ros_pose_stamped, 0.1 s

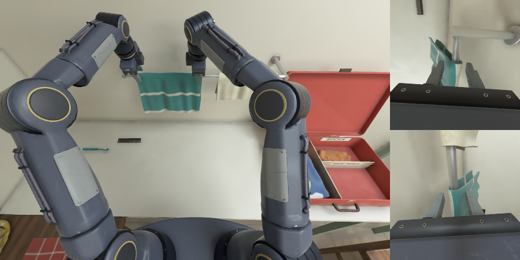R 661 -13 450, 43 0 -90, -90 0 -43, 43. L 666 234 449, 42 0 -91, 91 0 42, 44. Base. Head 0 50. Camera 51 1 821, 64 0 -77, 0 -100 0
right_pose: {position: {x: 0.6611, y: -0.0127, z: 0.4499}, orientation: {x: -0.690, y: 0.690, z: -0.157, w: 0.155}}
right_gripper: {position: 0.0428}
left_pose: {position: {x: 0.6663, y: 0.2344, z: 0.4492}, orientation: {x: 0.691, y: 0.690, z: 0.153, w: 0.152}}
left_gripper: {position: 0.0437}
base: {forward: 0.0000, left: 0.0000, turn_left: 0.000}
head: {pan: 0.000, tilt: 0.874}

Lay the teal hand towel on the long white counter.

right_pose: {position: {x: 0.6616, y: -0.0129, z: 0.4501}, orientation: {x: -0.690, y: 0.690, z: -0.157, w: 0.154}}
right_gripper: {position: 0.0398}
left_pose: {position: {x: 0.6663, y: 0.2343, z: 0.4490}, orientation: {x: 0.691, y: 0.690, z: 0.153, w: 0.153}}
left_gripper: {position: 0.0407}
base: {forward: 0.0000, left: 0.0001, turn_left: 0.000}
head: {pan: -0.003, tilt: 0.872}
